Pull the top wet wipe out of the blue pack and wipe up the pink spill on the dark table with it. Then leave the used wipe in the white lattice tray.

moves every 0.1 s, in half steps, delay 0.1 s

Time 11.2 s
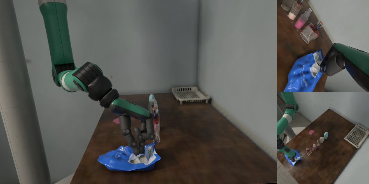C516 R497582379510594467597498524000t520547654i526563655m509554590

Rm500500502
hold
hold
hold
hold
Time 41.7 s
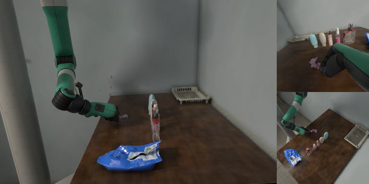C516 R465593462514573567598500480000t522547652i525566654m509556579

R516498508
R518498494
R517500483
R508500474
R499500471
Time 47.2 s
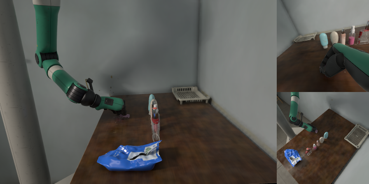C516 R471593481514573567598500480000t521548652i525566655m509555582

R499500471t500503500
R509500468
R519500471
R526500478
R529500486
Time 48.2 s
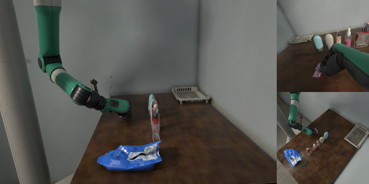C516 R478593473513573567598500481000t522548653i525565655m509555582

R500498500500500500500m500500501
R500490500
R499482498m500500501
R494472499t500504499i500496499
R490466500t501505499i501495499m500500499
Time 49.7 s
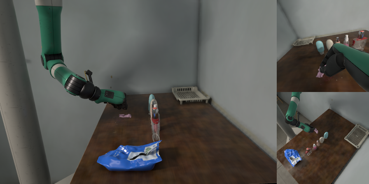C516 R474582473513573567598500481000t521548653i525565655m509555583

Rt500475504i497533504m500500504
Rt500450502i497550501m500500507
Rt500449498i498548496m500500507
Rt501464495m500499505
Rt501482496i500517496m500500503
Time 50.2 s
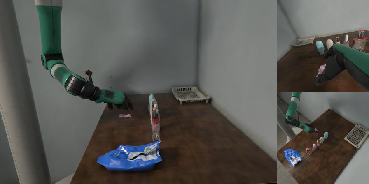C516 R474582473513573567598500481068t521498655i522619656m509554591

hold
hold
hold
R500498503494494499500t500505501i500494501
R501498504490488497500t500510501i500489501
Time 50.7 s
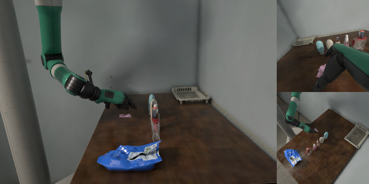C516 R474582473513574567598500481084t522487652i522628653m509554593

R501498504488486497500t500515501i500488501
R501498504485484496500t500513500i500491499
R502498506485482496500t499512500i499491499
R503498508484480495500t499511499i499489498
R502496509481478494500t500511493i500488491
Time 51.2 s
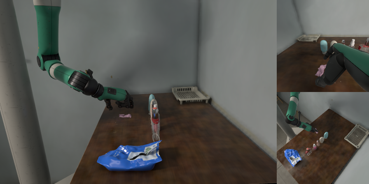C516 R474582474506582557600495497055t521506653i521609654m509554593

R502498509479478495500t502512487i503487484
R502500509481476494500t502510484i503490483
R500500510480476493500i502497492
R500502510478476494500t500504494i501499496
R500504510479474495500t500502496
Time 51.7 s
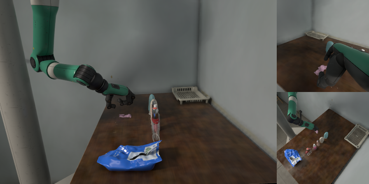C516 R474582476500591540597491521031t524522637i524593637m509554593

R502506509479476495500t501501497
R500508510478476494500
R500510510480476493500
R500512510481478494500
R500512510482478496500
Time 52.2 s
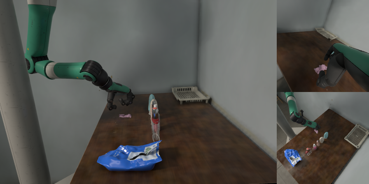C516 R474585477497598520589493545029t524524633i525592635m509554593

R499512508482478496500
R499512508484482495500
R499512508485484496500
R499512506488484497500
R501510504489486496500
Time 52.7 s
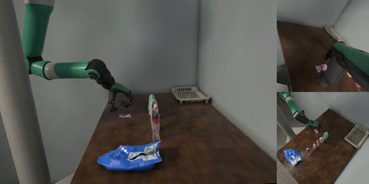C516 R474588479499600504579499561029t524524633i525592635m509554593

R500508503
R498508501
R500506500
hold
R500500500
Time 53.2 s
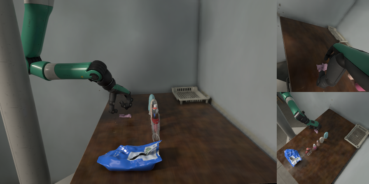C516 R474591479500600500576500565029t524524633i525592635m509554593

hold
hold
hold
R501512502
R501522502
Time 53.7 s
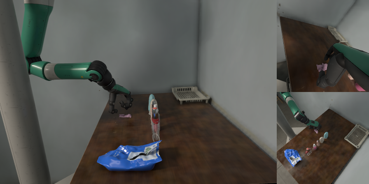C516 R474591479500600500576500565029t524524633i525592635m509554593

R500526500498500501500
R500524500
R502514499
R502504499
hold
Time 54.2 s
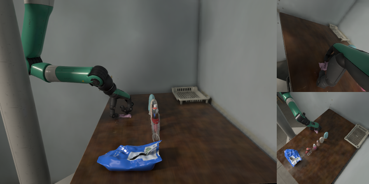C516 R474596479499600500576501565029t524524633i525592635m509554593

hold
hold
R500502500
hold
R500502500
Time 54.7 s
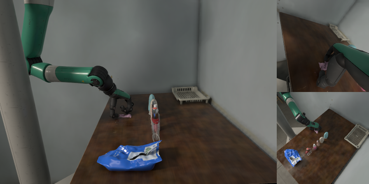C516 R474597479500600499576501565029t524524633i525592635m509554593

R500502500
R500502500
hold
hold
R500502500
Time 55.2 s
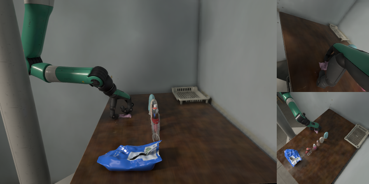C516 R474597479500600499576501565029t524524633i525592635m509554593

hold
hold
Rt500502500i500497500
Rt499505500i500495500
Rt500504500
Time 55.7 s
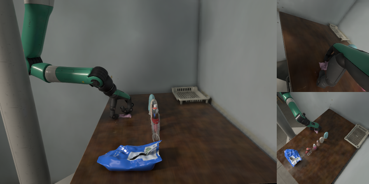C516 R474597479500600500576501565027t524525633i525591635m509554593

Rt500504500i501495500
Rt500503500i500495500
Rt500503500i501495500
Rt500503500i500495500
Rt500503500i501495500
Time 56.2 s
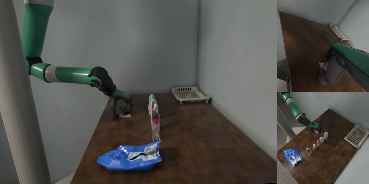C516 R474598479500600499576501565017t524531633i526583635m509554593

Rt500503500i501496500
Rt500503500i501495500
Rt500503500i500496500
Rt500503500i500496500
Rt500504500i500496500
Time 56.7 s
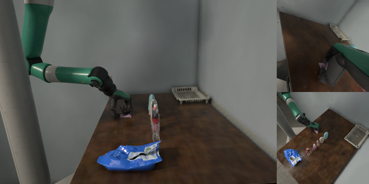C516 R474598479500600499576501565009t524536633i527576635m509554593

Rt500504500i501496501
Rt500504500i501496501
R500502500t500504500i501495500
Rt499504500i500495500
Rt500504500i500495500
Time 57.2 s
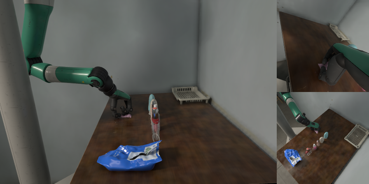C516 R474598479500600500576501565000t524541633i528569635m509554593

Rt500504500i500495500
Rt500505500i501495500
Rt500505500i501496499
Rt500505500
Rt500501499
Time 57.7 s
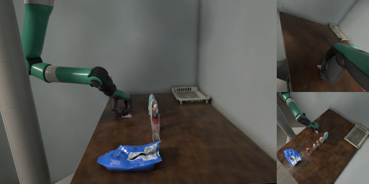C516 R474598479500600499576501565000t524546634i528564636m509554593

Rt500503498i500496498m500500498
Rt501505497i501494496m500499496
R500500500t501506497i501494496
Rm500500496
Rm500500496
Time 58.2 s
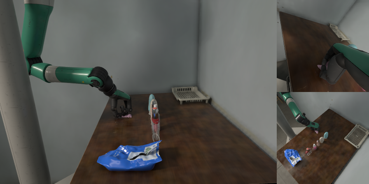C516 R474598479500600499576501565000t524546634i528563635m509554589

Rm500500496
Rm500500496
Rm500500496
Rm500500496
Rm500500496
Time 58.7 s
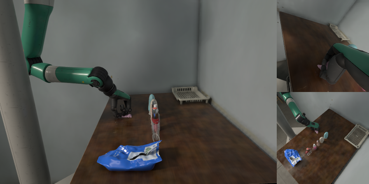C516 R474598479500600499576501565000t524546634i528563635m509554583

Rm500501497
hold
Rm500502499
Rm500501499
hold
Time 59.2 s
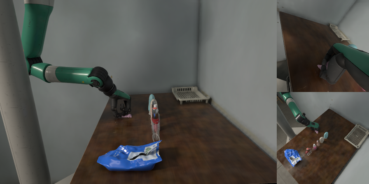C516 R474598479500600499576501565000t524546634i528563635m509556579

R501496502
R501490502
R500484500
R499480498
R500474500
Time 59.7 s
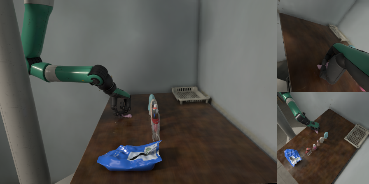C516 R474595479500600499576501565000t524546634i528563635m509556579

R500468500
R500460500
R500458500
R500458500
R500460500
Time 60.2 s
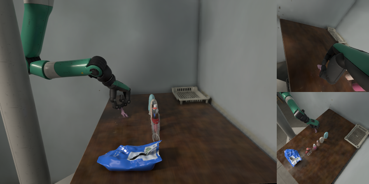C516 R474585479500600499576501565000t524546634i528563635m509556578

R500472500
R500488500
hold
hold
hold
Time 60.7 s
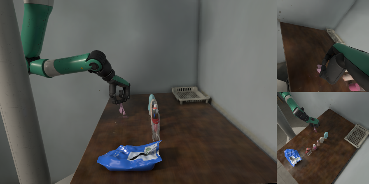C516 R474580479500600499576501565000t524546634i528563635m509556578

hold
hold
hold
hold
hold
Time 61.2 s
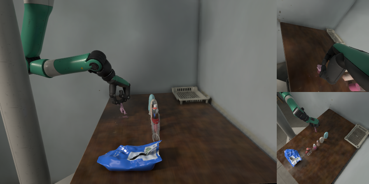C516 R474580479500600499576501565000t524546634i528563635m509556578

hold
hold
hold
hold
hold
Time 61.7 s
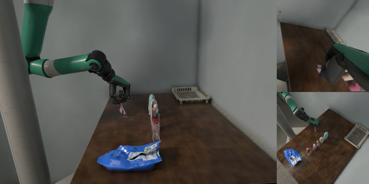C516 R474580479500600499576501565000t524546634i528563635m509556578

hold
hold
hold
hold
hold
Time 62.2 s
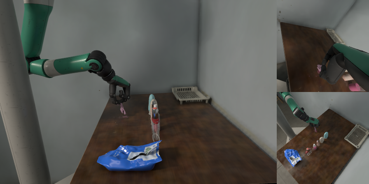C516 R474580479500600499576501565000t524546634i528563635m509556578

hold
hold
hold
hold
hold
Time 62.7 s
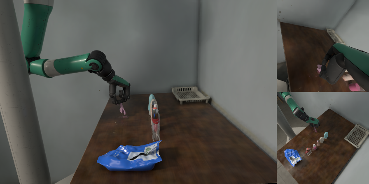C516 R474580479500600499576501565000t524546634i528563635m509556578

hold
hold
hold
hold
hold
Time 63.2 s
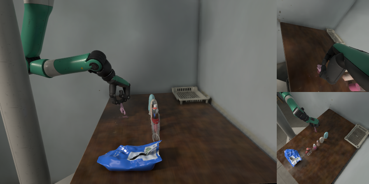C516 R474580479500600499576501565000t524546634i528563635m509556578

hold
hold
hold
hold
hold
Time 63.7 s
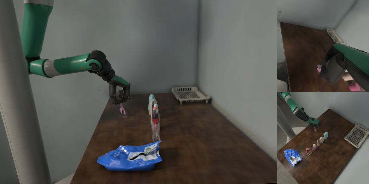C516 R474580479500600499576501565000t524546634i528563635m509556578

hold
hold
hold
R493492488502498499500
R486486471
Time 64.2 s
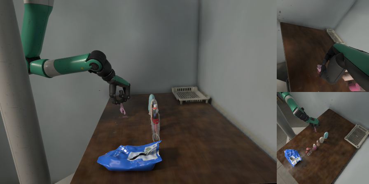C516 R474580479500600500576500565000t524546634i528563635m509556578

R482494461
R480508463
R485530473
R492544486
R502546496
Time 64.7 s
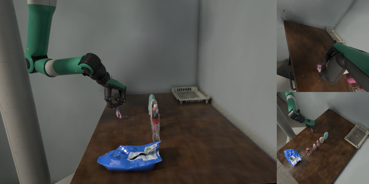C516 R469584470500600501576499565000t524546634i528563635m509556578

R508544507
R512538513
R513532515
R515528514
R515524514
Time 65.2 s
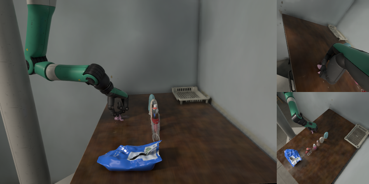C516 R472595473500600500576500565000t524546634i528563635m509556578

R509516516
R503506518
R504502519
R511502519
R517500517
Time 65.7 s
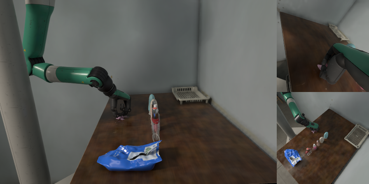C516 R474597478500600500576500565000t524546634i528563635m509556578

R520498510
R521498502
R520500493
R513500488
R507500485
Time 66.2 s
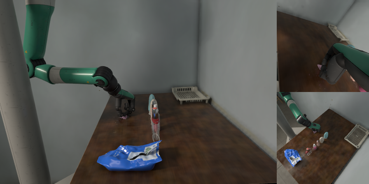C516 R479597479500600500576500565000t524546634i528563635m509556578

R499500486
R492500489
R486500495
R486500501
R489500508
